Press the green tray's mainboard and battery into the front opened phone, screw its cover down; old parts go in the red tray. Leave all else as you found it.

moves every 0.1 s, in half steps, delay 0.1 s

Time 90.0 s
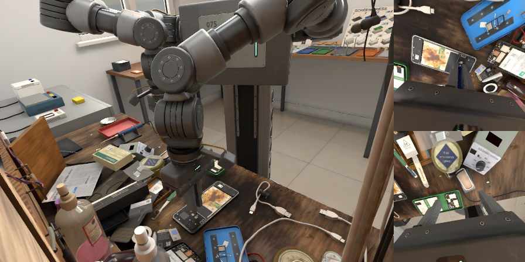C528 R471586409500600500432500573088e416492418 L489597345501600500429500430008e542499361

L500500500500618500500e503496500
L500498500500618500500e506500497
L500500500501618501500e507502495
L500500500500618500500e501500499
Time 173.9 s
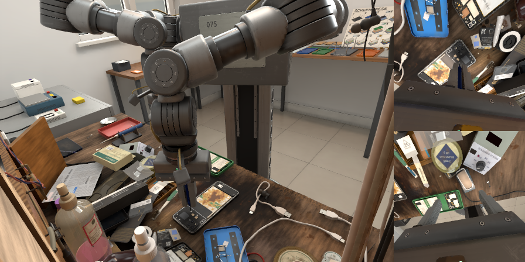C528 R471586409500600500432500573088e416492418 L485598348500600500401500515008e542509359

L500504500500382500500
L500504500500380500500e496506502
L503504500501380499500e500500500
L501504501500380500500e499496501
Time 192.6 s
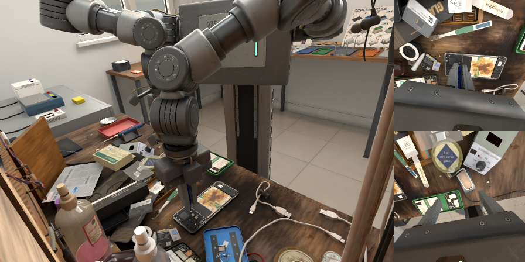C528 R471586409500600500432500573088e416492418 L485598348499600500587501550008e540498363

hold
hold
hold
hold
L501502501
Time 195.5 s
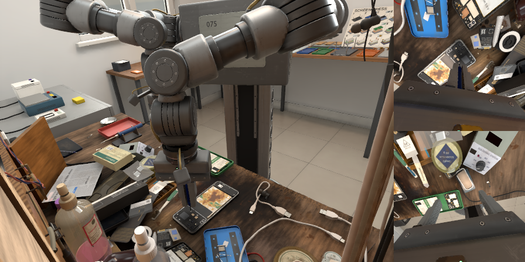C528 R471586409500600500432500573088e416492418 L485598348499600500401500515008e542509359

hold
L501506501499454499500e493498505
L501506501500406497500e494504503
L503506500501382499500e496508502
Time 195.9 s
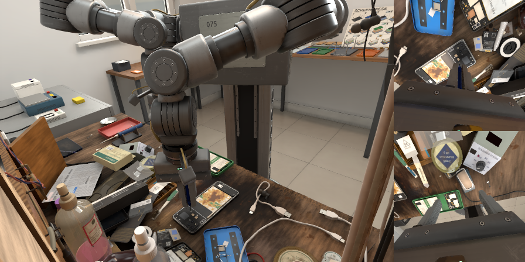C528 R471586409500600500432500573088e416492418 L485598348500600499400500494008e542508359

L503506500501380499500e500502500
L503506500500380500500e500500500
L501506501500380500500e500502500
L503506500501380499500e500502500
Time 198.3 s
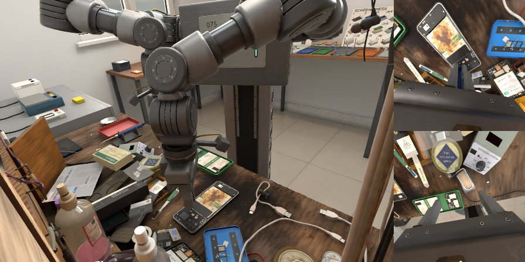C528 R471586409500600500432500573088e416492418 L485598348500600500477501403008e541502361

L501500501500618500500e495488506
L500498500500618500500e503496500
L500500500500618500500e500500500
L500500500500618500500e499498501
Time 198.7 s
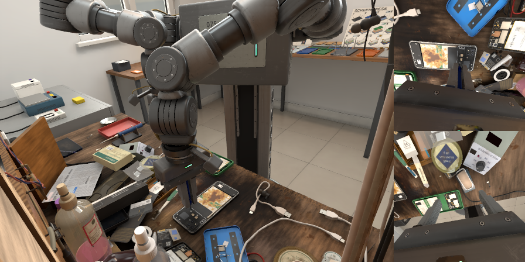C528 R471586409500600500432500573088e416492418 L485598348501600500412501453008e540499363

L500500500500620500500e501502499
L500500500500618500500e501502499
L500500500500618500500e503496500
L500500500499618501500e504496498
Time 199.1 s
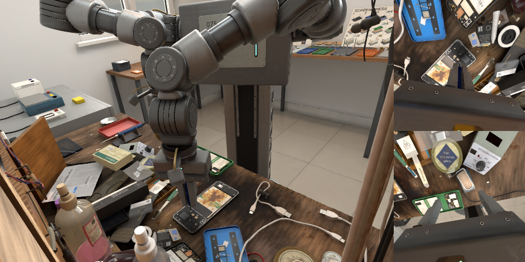C528 R471586409500600500432500573088e416492418 L485598348501600500406501534008e539500363

L500500500500620500500e506500497
L500500500500618500500e506500497
L500500500500618500500e499496501
L500500500500618500500e503496500
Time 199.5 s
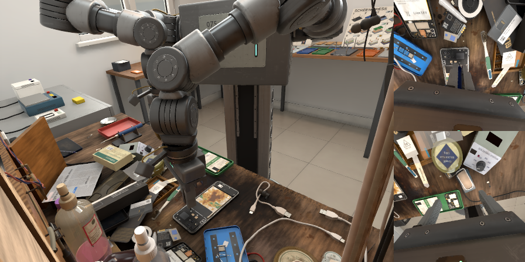C528 R471586409500600500432500573088e416492418 L485598348500600499463500593008e540499362

L500498500500620500500e501502499
L500500500500618500500e501502499
L500500500500618500500e500500500
L501500501500618500500e499496501
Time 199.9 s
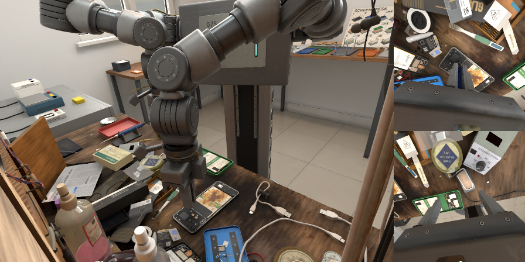C528 R471586409500600500432500573088e416492418 L485598348500600500545501589008e540499362

L500500500500610500500e501502499
L500502500500572500500
L500506500
hold
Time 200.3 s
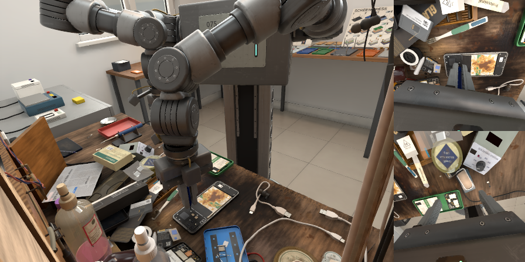C528 R471586409500600500432500573088e416492418 L485598348499600500589501545008e540499362

hold
L500504500500492500500
L500504500500484500500
L500506500500478500500
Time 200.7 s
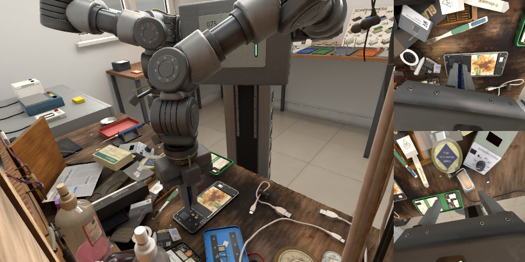C528 R471586409500600500432500573088e416492418 L485598348499600500588501548008e540499362

L500506500500470500500
L500506500500440500500
L500506500500408500500
L500506500501392501500
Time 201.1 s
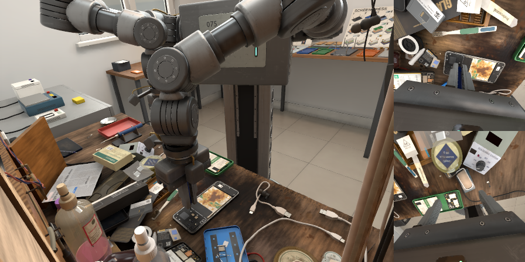C528 R471586409500600500432500573088e416492418 L485598348500600499568501573008e541501362

L500506500501388501500
L500506500501388501500
L500506500500388500500
L500506500500388500500e499516499
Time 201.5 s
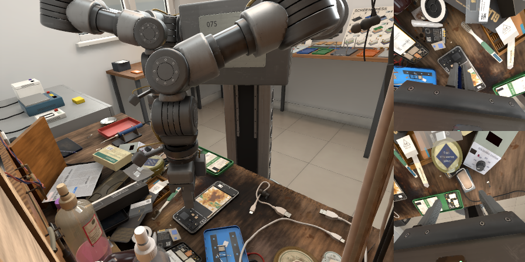C528 R471586409500600500432500573088e416492418 L485598348499600500497500600008e542507359

L500506500500386500500e494502503
L500506500500386500500
L500506500500388500500e501506499
L500506500500388500500e500502500
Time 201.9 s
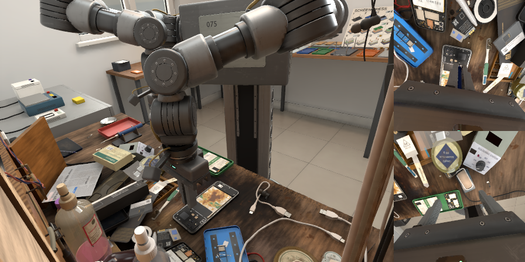C528 R471586409500600500432500573088e416492418 L485598349500600499427500568008e542509359

L500506500500394500500e494502503
L501506499500430500500
hold
hold
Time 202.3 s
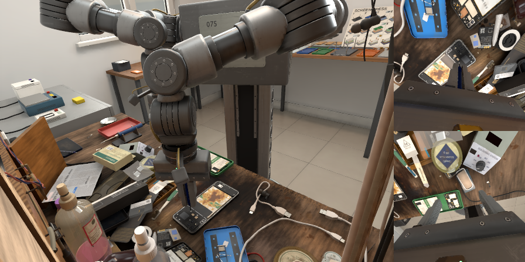C528 R471586409500600500432500573088e416492418 L485598348500600499401500516008e542509359

L501506499501498499500
hold
hold
hold
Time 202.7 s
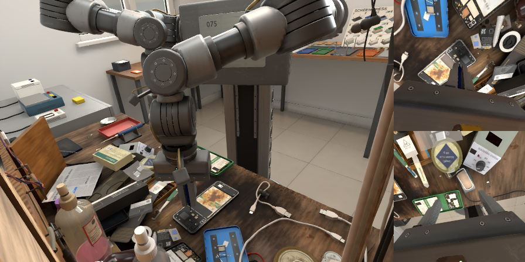C528 R471586409500600500432500573088e416492418 L485598348500600500401500515008e542509359

L501506499500452500500e499496501
L501506499500406500500e499496501
L501506501499384499500e501506499
L503506500499380499500e496506502
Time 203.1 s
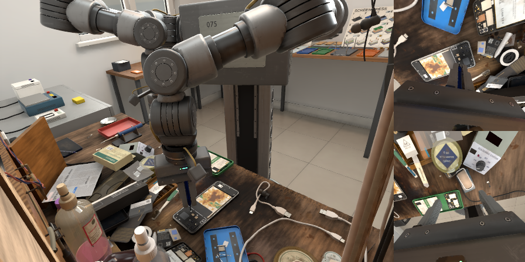C528 R471586409500600500432500573088e416492418 L485598348500600500403500474008e542508359

L503506500501378499500e500500500
L503506500501380499500e500502500
L503506500501380499500e501506499
L501506501501380499500e500502500
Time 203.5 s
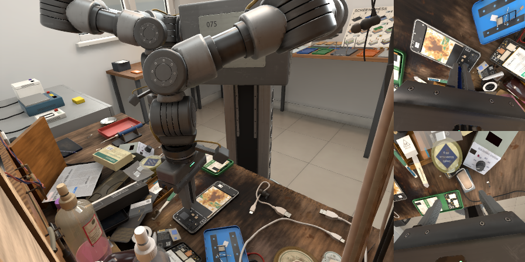C528 R471586409500600500432500573088e416492418 L485598348500600500455500411008e542508359

L501506501501378499500e500500500
L501506501501378499500e501504499
L501506501501378499500e501504499
L501506501500386500500
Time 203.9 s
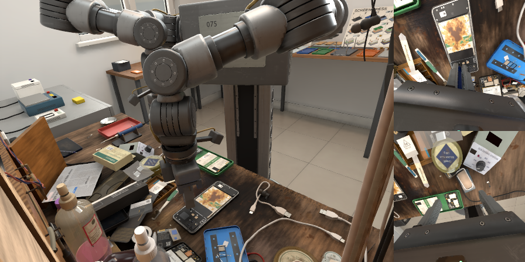C528 R471586409500600500432500573088e416492418 L485598348500600500538500407008e542508359

L501506501500428500500
L501506501501470499500
hold
hold
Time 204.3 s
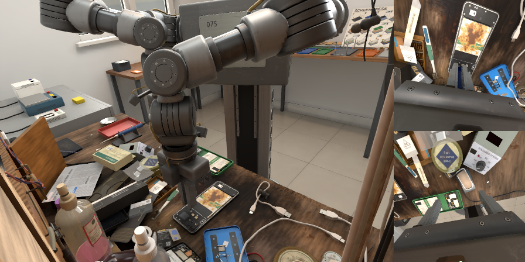C528 R471586409500600500432500573088e416492418 L485598348500600500573500431008e542510359

hold
L501502501
L501500501501508501500
L501498501500546500500e501482501
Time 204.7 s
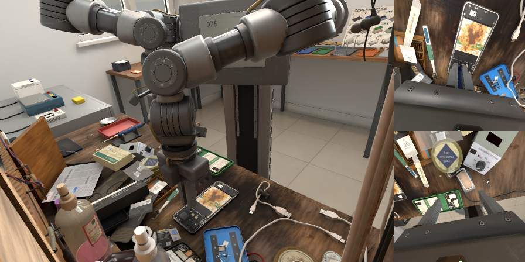C528 R471586409500600500432500573088e416492418 L485598348500600500572500431008e542510359

L500498500500588500500
L500498500500612500500
L500500500500618500500e493468510
L500500500500620500500
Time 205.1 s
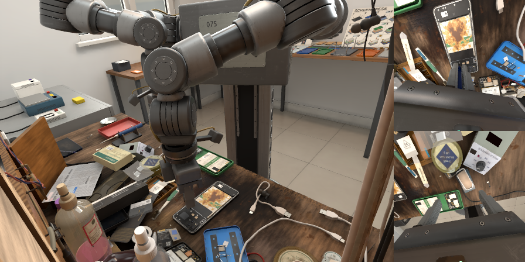C528 R471586409500600500432500573088e416492418 L485598348500600500508500400008e541504361

L500498500500618500500
L500498500500618500500
L501500501500618500500e495488506
L500500500500618500500e501494501
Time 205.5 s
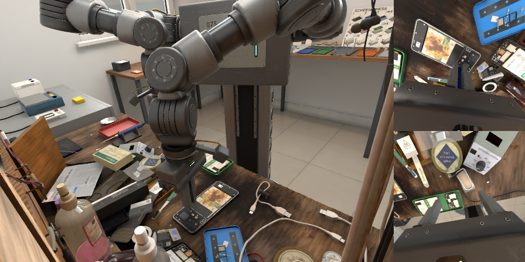C528 R471586409500600500432500573088e416492418 L485598348501600500439500421008e540500362

L500502500500618500500e500500500
L501500499500618500500e501502499
L500500500500618500500
L500500500500618500500e503496500
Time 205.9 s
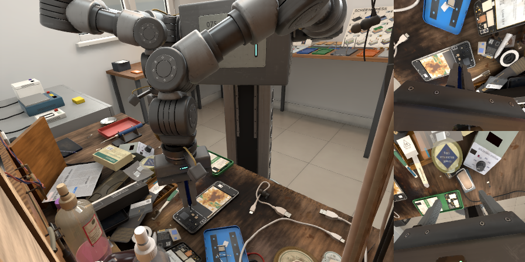C528 R471586409500600500432500573088e416492418 L485598348501600500400501493008e539500363

L500498500500618500500e506500497
L500500500500618500500e504506496
L500500500500620500500e503496500
L500500500500618500500e503496500
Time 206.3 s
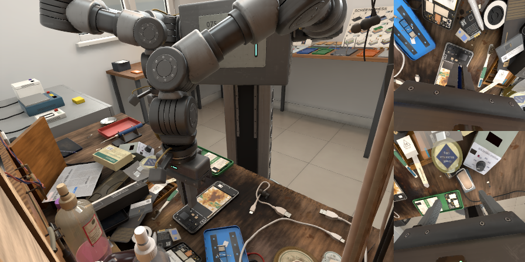C528 R471586409500600500432500573088e416492418 L485598348500600500428500570008e540499363

L500498500500618500500e504498498
L500500500500618500500e503504497
L500500500500618500500e504498498
L500500500500618500500e500498500
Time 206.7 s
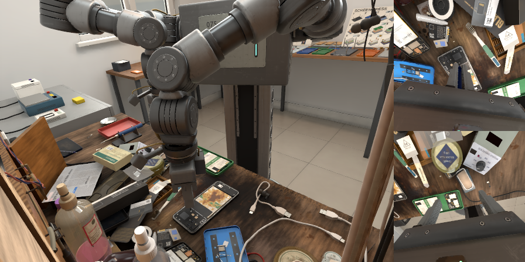C528 R471586409500600500432500573088e416492418 L485598348500600500505501600008e540499362

L500500500500618500500e500500500
L500500500500620500500e500500500
L500500500500610500500
L500502500500572500500
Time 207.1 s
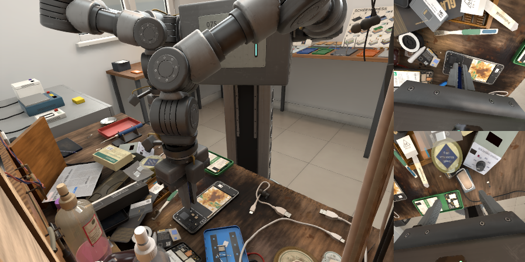C528 R471586409500600500432500573088e416492418 L485598348499600500577501563008e540499362

L501504501500528500500
hold
hold
L501504501501492499500
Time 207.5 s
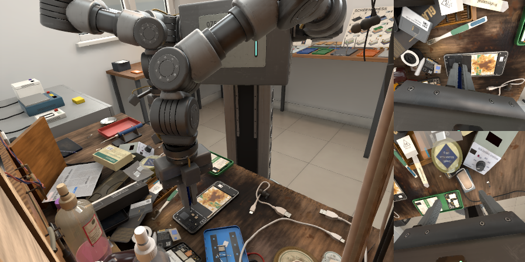C528 R471586409500600500432500573088e416492418 L485598348499600500589501545008e539497363

L501504501501484499500
L501504501500478500500
L501506501500470500500
L501506501500440500500
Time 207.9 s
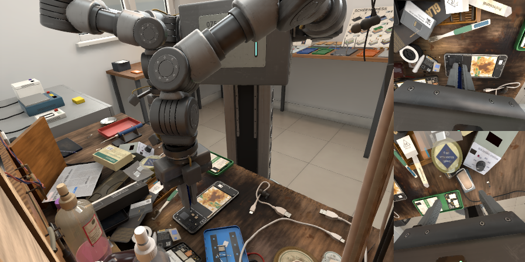C528 R471586409500600500432500573088e416492418 L485598348499600500584501554008e540498363

L500506500501408499500
L500506500503390500500
L500506500501386501500
L500506500500386500500
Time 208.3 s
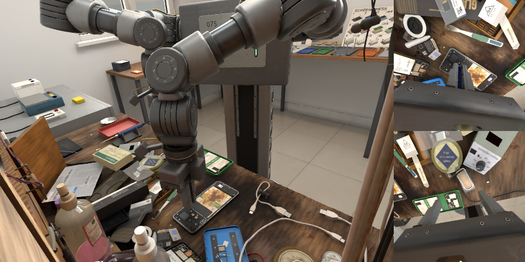C528 R471586409500600500432500573088e416492418 L485598348500600500535500593008e541502361

L500506500500388500500
L500506500500386500500
L500506500500386500500e505520494
L500506500500386500500e500502500
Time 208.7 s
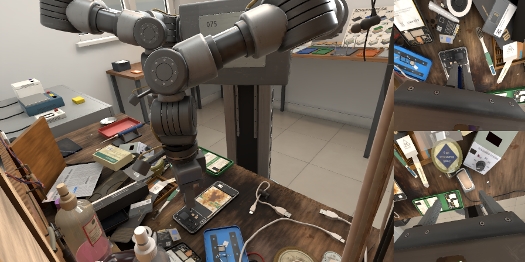C528 R471586409500600500432500573088e416492418 L485598348500600500459500591008e542508359

L500506500500386500500
L501506501500386500500e501504499
L503506500500394500500e499496501
L503506500501432499500
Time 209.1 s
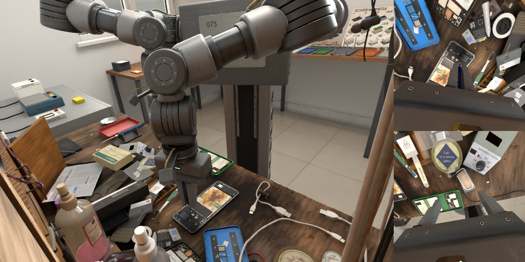C528 R471586409500600500432500573088e416492418 L485598348500600499406500535008e542509359

L503506500501472499500
hold
hold
hold
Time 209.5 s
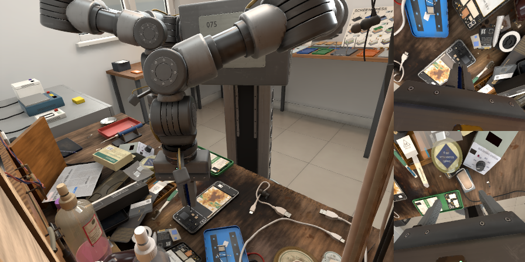C528 R471586409500600500432500573088e416492418 L485598348500600500401500515008e542508359

L500506500500452500500e496506502
L500506500500406500500e496506502
L500506500500382500500e500502500
L503506500500380500500e501506499
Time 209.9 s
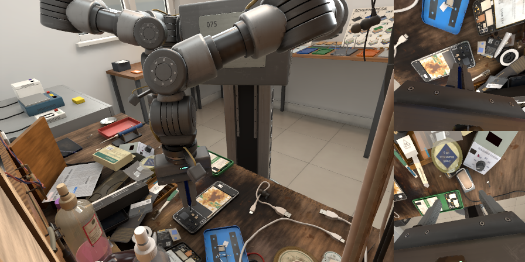C528 R471586409500600500432500573088e416492418 L485598348500600499403500474008e542508359

L503506500501380499500e501506499
L503506500501380499500e496506502
L501506501501380499500e500502500
L501506501500380500500e501504499
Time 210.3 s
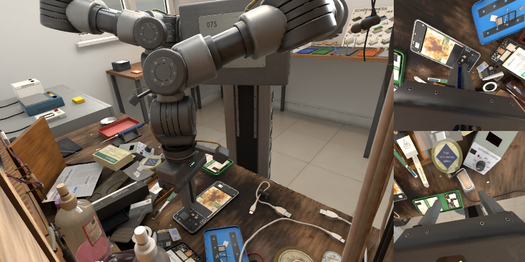C528 R471586409500600500432500573088e416492418 L485598348500600500465500406008e542508359

L501506501500380500500e500500500
L501506501501380499500e500500500
L501506501503380500500e501506499
L501506501503388500500
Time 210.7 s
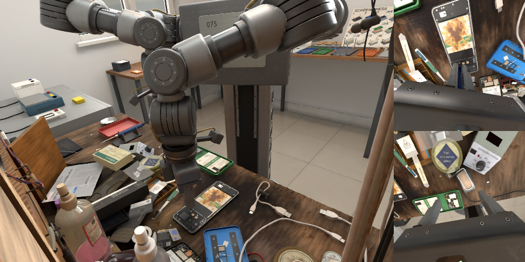C528 R471586409500600500432500573088e416492418 L485598348500600500537500407008e542508359

L501506501500426500500e503510497
hold
hold
L500506500501498499500
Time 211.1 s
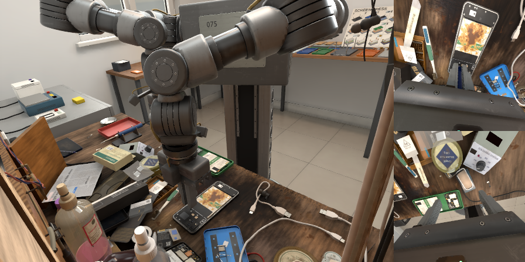C528 R471586409500600500432500573088e416492418 L485598348500600500572500431008e542509359

hold
hold
hold
hold
L501502501
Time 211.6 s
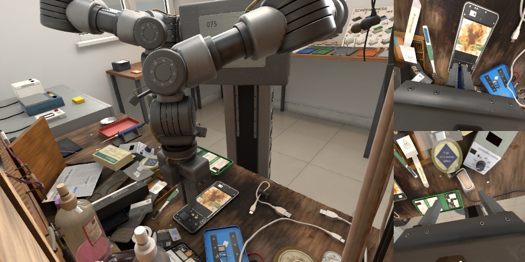C528 R471586409500600500432500573088e416492418 L485598348500600500573500431008e542509359

L501500501500508500500
L501498499500546500500
L501498499500588500500
L500498500500612500500e491470510
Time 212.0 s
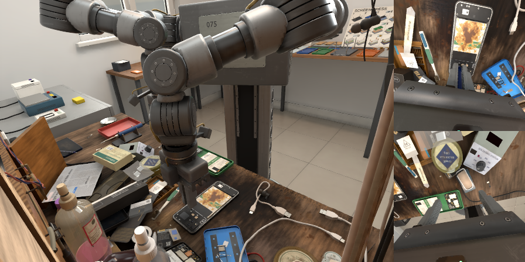C528 R471586409500600500432500573088e416492418 L485598348500600500556500417008e542508359

L499500501500618500500
L500500500500618500500
L500500500500618500500
L500498500500616500500
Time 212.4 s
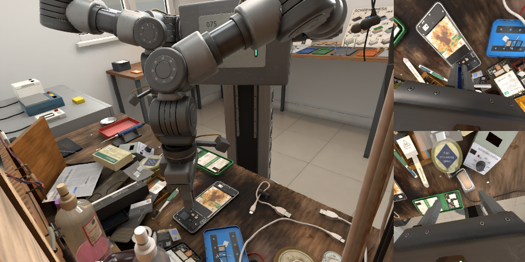C528 R471586409500600500432500573088e416492418 L485598348500600500467500406008e540501362

L501500501500618500500e497484506
L500498500500618500500e497494503
L500500500500618500500e500500500
L500500500500618500500e501502499
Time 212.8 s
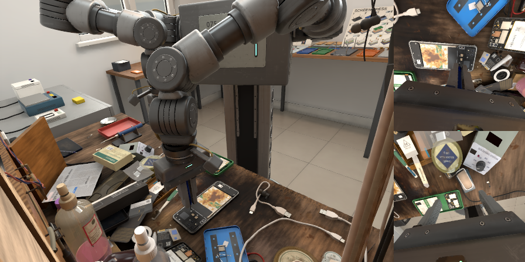C528 R471586409500600500432500573088e416492418 L485598348500600500407500462008e539499363

L501500501500618500500e503504497
L500500500500618500500
L500500500500618500500e503496500
L500500500500620500500e501500499
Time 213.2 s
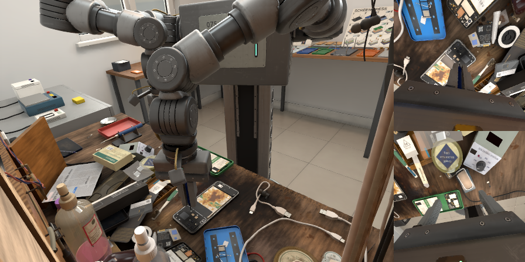C528 R471586409500600500432500573088e416492418 L485598348500600500406500534008e539499363

L500500500500620500500e504506496
L501500499500618500500
L500500500500618500500e503498500
L500498500500618500500e501502499
